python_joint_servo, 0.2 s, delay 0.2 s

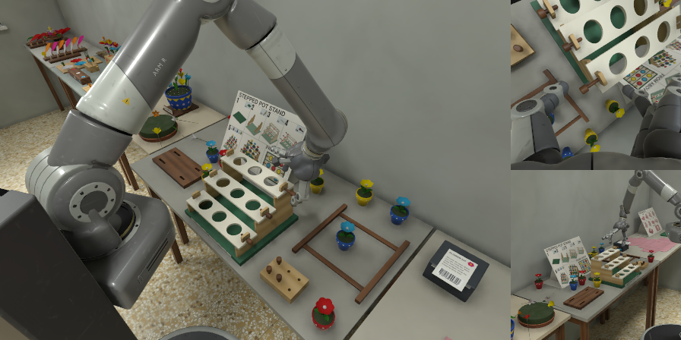R joints 24 46 -25 106 40 62 -134, 500 -264 217, 22 36 -91, 82 43 37, 98, tips 0 -62 176, 30 123 158, 0 60 178, -30 116 165. Torso joints 927. Base. Camera -200 -419 856, 72 28 -63, 31 -95 -6
arm.servo_j([0.417, 0.810, -0.433, 1.856, 0.700, 1.088, -2.341])
arm.gripper.move(0.098)
arm.move_thumb(0.000, -0.062, 0.176)
arm.move_index(0.030, 0.123, 0.158)
arm.move_middle(0.000, 0.060, 0.178)
arm.move_ring(-0.030, 0.116, 0.165)
torso.move(0.927)
base.move(0.000, 0.000, 0.000)

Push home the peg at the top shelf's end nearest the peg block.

arm.servo_j([0.165, 0.754, -0.521, 1.908, 0.573, 0.845, -2.305])
arm.move_thumb(0.000, -0.061, 0.176)
arm.move_index(0.030, 0.125, 0.157)
arm.move_ring(-0.030, 0.121, 0.160)
